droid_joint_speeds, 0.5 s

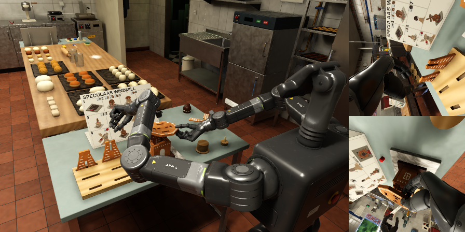R joints 96 24 -119 89 10 -3 -92, 588 59 167, 52 84 17, 7 15 -99, 5, tips 15 35 125, 23 55 125, 6 54 125, -10 43 56, -22 41 51. L joints 78 35 -60 77 20 -92 12, 638 363 237, 0 68 -73, -100 -1 -1, 23, tips 15 -28 124, 23 -66 126, 7 -66 126, -10 -40 66, -21 -39 59. Torso joints 334. Base. Camera -276 630 812, 74 -47 -48, -52 -85 4

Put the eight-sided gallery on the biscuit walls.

[-0.16, -0.10, 0.08, -0.33, -0.12, 0.37, -0.11, 1.00, 0.000, 0.000, 0.000, 0.000, 0.000, 0.000, 0.000, 0.000, 0.000, 0.000, 0.000, 0.000, 0.000, 0.000, 0.000, 0.00, 0.00, 0.00, 0.01, 0.00, 0.00, 0.00, 0.76, 0.000, 0.000, 0.000, 0.000, 0.000, 0.000, 0.000, 0.000, 0.000, 0.000, 0.000, 0.000, 0.000, 0.000, 0.000, 0.000, 0.000, 0.000, 0.000]
